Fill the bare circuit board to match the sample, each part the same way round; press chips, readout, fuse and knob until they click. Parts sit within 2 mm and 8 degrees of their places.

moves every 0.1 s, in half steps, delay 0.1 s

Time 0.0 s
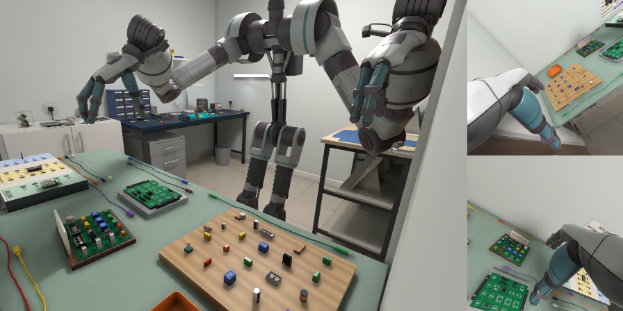C518 R417525417500600499428500430119t521486652i530630654m506630655e419510543 L575515377500600500571500571119t521513652i530370654m506370654e633545456

hold
Ri499500500m500498500
Ri497500500m500476498
Ri494500500m501446482
Ri493500499m502435454
Rm502454449
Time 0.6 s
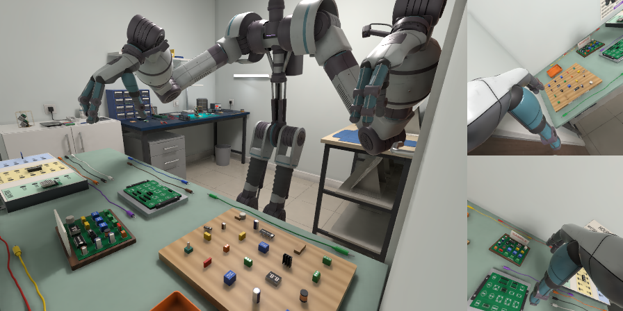C518 R417525417500600499428500430101t521486652i525629653m506586643e419510543 L575515377500600500571500571119t521513652i530370654m506370654e633545456

Rm502481465
hold
Rm500498492
Ri499499500m500500494
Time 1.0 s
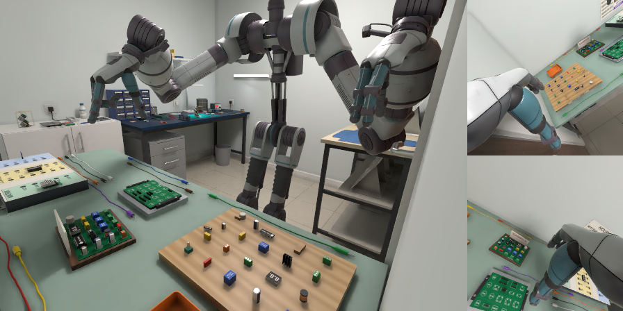C518 R417525417500600499428500430083t521486652i522626654m508555598e419510543 L575515377500600500571500571119t521513652i530370654m506370654e633545456

R492502510t500503501i499496501m500500496 L493512506503500499500e512498507
R478506524t500507501i500494500 L481528516503502497500e535492516
R457510543t500510501i500493499 L463554535506504496500e570478529
R440514560t500510500i500492499 L447578553510506495500e594462534
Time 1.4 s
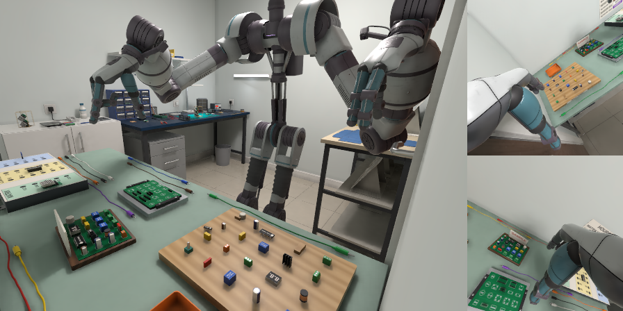C518 R414526420500600500428500430074t522492653i521618656m508554593e417511547 L572519379501600502571498570119t521514652i530370654m506370654e640543459

R429512571t500510500i500492499 L439594569515508495500e566478539
R426516574t500510500i500491500 L440598577515508495500
R429518573t500511500i500490495 L442598583514506497500
R428520571t500510499i501490490 L445594586514506497500
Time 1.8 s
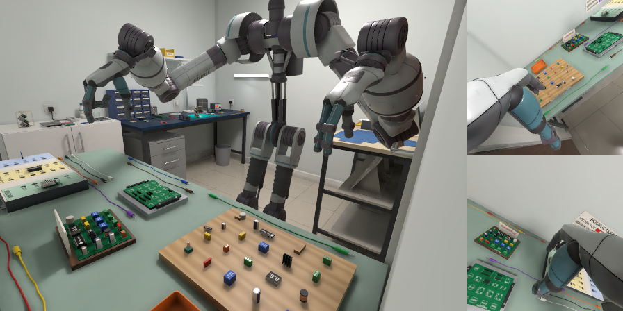C518 R400528434500600499429499430055t522505653i521606654m508554593e412512564 L561538393507599511574488566119t521514652i530370654m506370654e648542468

R429516571t500510493i502491485 L450586590516506498500
R429516573t502511485i503491486e482490579 L456582597515508499500
R431516574t502510482i502491491 L458580602515508499500
R429516573t502507487i502491496 L463576606515506499500e492526570
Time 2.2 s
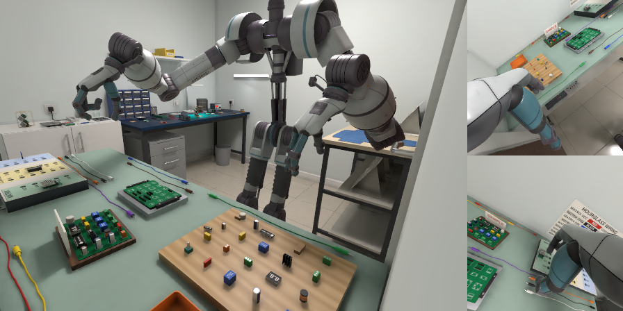C518 R385532449500600500429500430033t523520642i524592637m508554593e409510580 L551556413509597521577480561119t521514652i530370654m506370654e647548480

R437514563t500507494i501490499 L464570608517506500500e491526574
R451512550t500508498i501490500 L467566614517506500500e494522577
R471508530t500509500i501494501 L470560617517506500500e498516577
Ri500496500 L473554618518504503500e499512579
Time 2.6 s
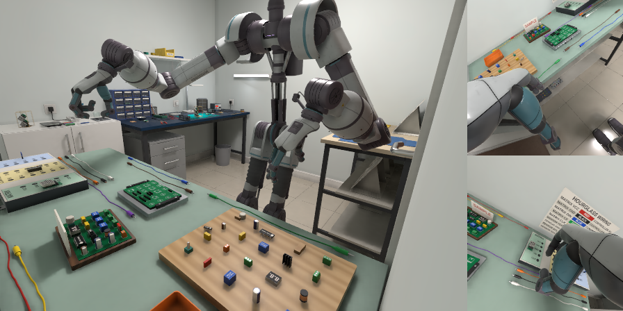C518 R374535461500600499429500430017t524530633i526580635m508554593e408509591 L544571436511594532579472555119t521514652i530370654m506370654e646552495

R497500501t500507500i500496500 L476548622518504503500e502508582
Rt500508500 L480544623518504503500e503504585
Rt500502498i501494498m500500499 L481532609516504502500e501502574
Rt500497500i500499500m500500501 L487522583513502501500
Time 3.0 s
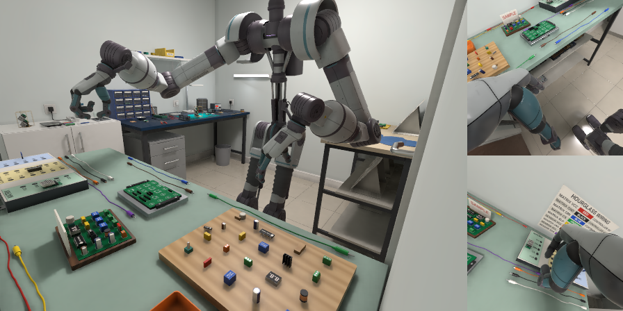C518 R373534461500600499429499430005t524539633i527575635m508554593e408508591 L539580461511590543581467548119t521514652i530370654m506370654e646553511

Rt500499500m500500501 L494512549508500501500
Rt500503501 L498506521
Rt500502500 L501502503
Rt501507497i501493497m500500497
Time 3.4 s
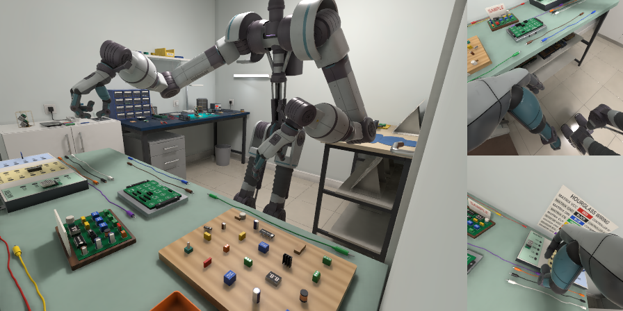C518 R373535461500600499428499430005t524539633i527575635m508554593e408508591 L537583471511588547581465547119t521514652i530370654m506370654e646553516

Rt500502500i500501500m500500499
hold
Rm500500501 B500500501
Rm500500501 B501502507
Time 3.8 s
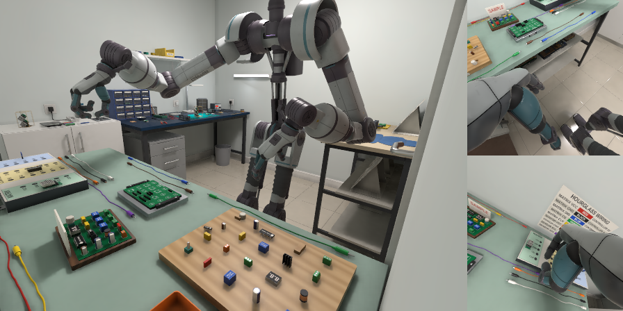C518 R373535461500600499428499430003t524542633i527575635m508554592e408508591 L538583471510588547581465547119t521514652i530370654m506370654e646553516

B502506518
B503510532
B504514545
B506517556
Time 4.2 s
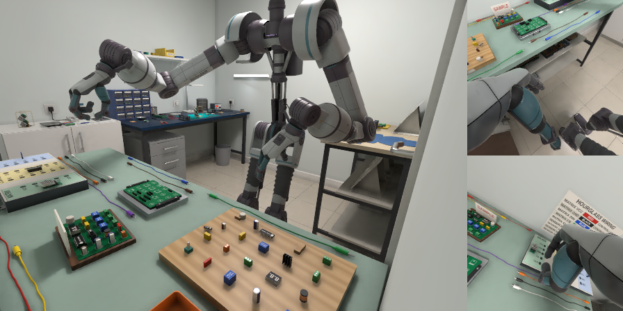C518 R380535448500600499433499426003t524541633i527575635m509554593e407508576 L544583468508588547578465552119t521514652i530370654m506370654e650553520

B507520565
B507522572
B507523578
B507524581
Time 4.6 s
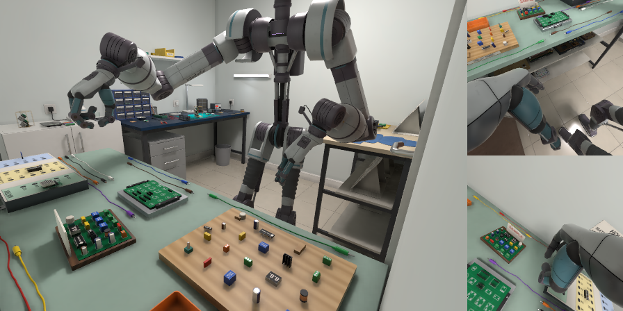C518 R406535410500600499448500414003t524541633i527575635m508554593e409508539 L563583460499588548567465565119t521514652i530370654m506370654e658553533

B507525581
B507525580
B507524576
B506521570
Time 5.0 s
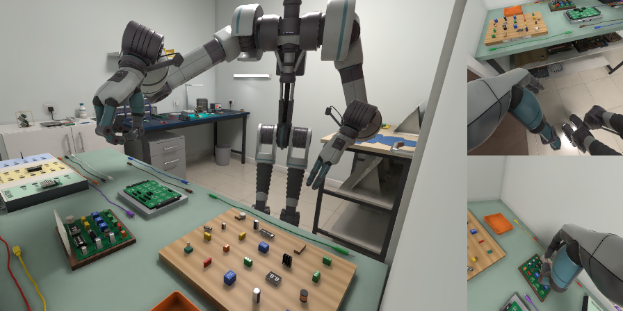C518 R448535372500600500469500405003t524541633i527575635m508554593e420508498 L589583456487588546550465579119t521514652i530370654m506370654e665553549

B505519562
B505516553
B504513542
B503508529
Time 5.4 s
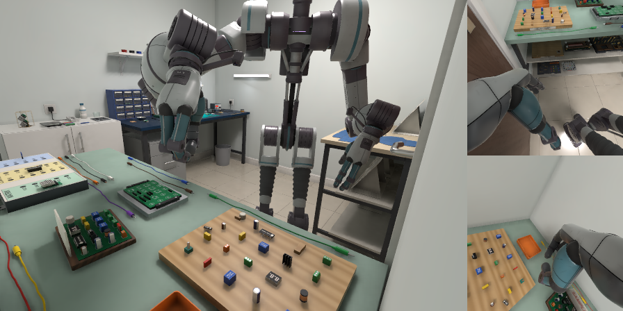C518 R484535350500600500486500401003t524541633i527575635m508554593e433508472 L608583458480588543536466587119t521514652i530370654m506370654e667553561

B502504516
hold
R495500502
hold
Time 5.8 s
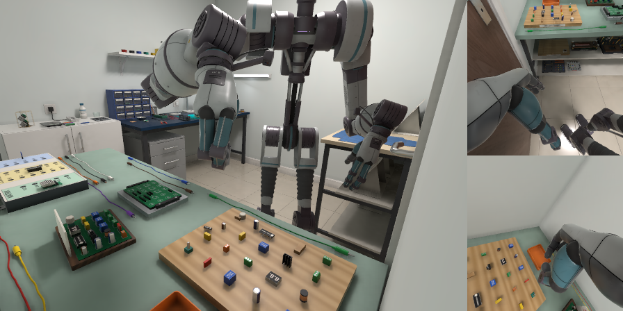C518 R492535346500600500490500401003t524541633i527575635m508554593e436508468 L613583459478588543533466588119t521514652i530370654m506370654e667553563

hold
hold
hold
hold
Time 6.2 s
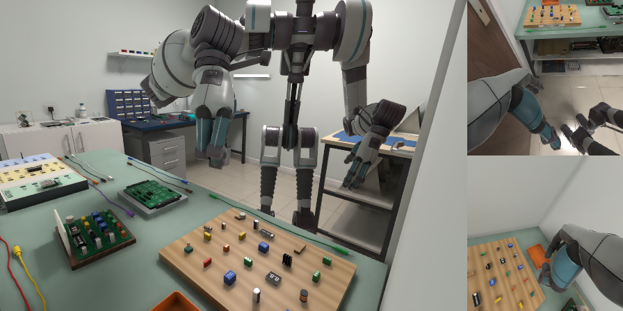C518 R492535346500600499490499401003t524541633i527575635m508554593e436508468 L612583459478588543533465588119t521514652i530370654m506370654e667553563

hold
R492498510499496497500t500498500i500502500
R485494522500490496500t500496500i499504500
R472494539498480493500
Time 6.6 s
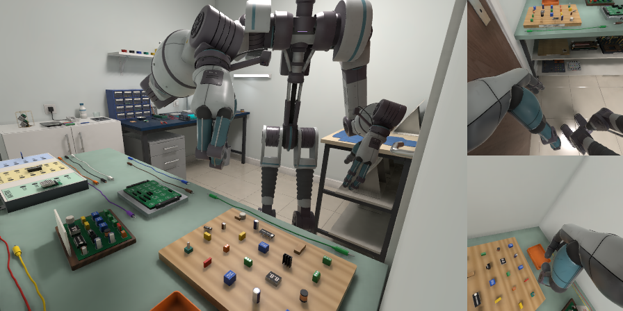C518 R491535347501600499491499400005t524540633i527577635m508554593e433508471 L612583459478588543533465588119t521514652i530370654m506370654e667553563

R465504551498474489500
R459534555499466485500
R463568550503458482500
R472596534504454480500
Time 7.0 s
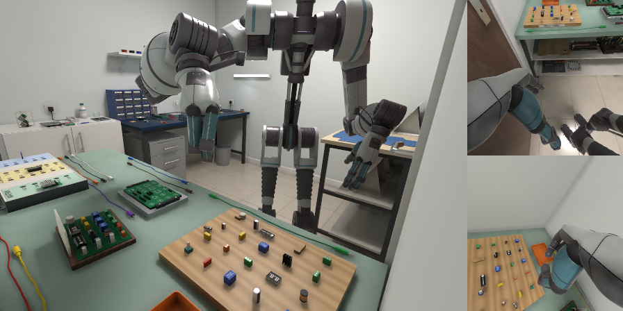C518 R485538357508600499512498401009t524538633i526579635m509554593e424506485 L612583459478588543533466588119t521514652i530370654m506370654e667553563

R481610521504452478500
R487618510507452477500
R492616503508454479500
R494602500507458481500
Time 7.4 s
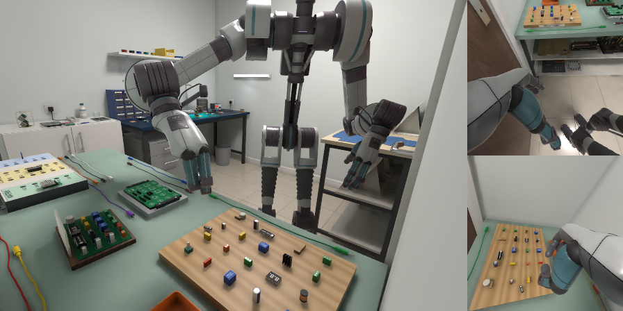C518 R482560362521597508544498410009t524538633i526579635m509554593e426512487 L612583459478588543533465588119t521514652i530370654m506370654e667553563

R498584499506466485500
R499562497505474491500
R501546498504482495500
R501530498503488497500
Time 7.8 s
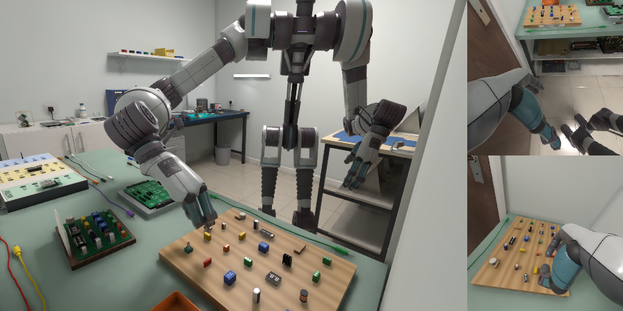C518 R481576362527595518563497422009t524538633i526579635m509554593e434518480 L612583459478588543533465588119t521514652i530370654m506370654e667553563

R499522502503492497500
R500510500
hold
hold
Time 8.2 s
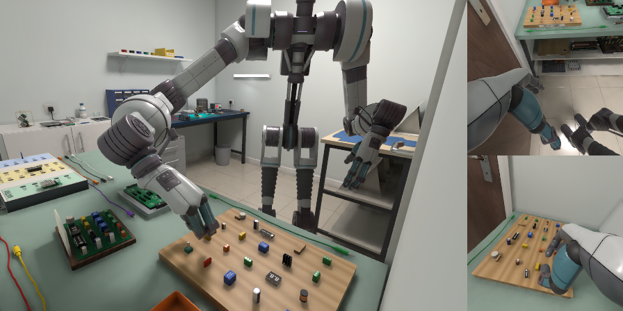C518 R481580362528594520567497425009t524538633i526579635m508554593e436519479 L612583459478588543533465588119t521514652i530370654m506370654e667553563

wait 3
R499504502
R499506502
hold
hold
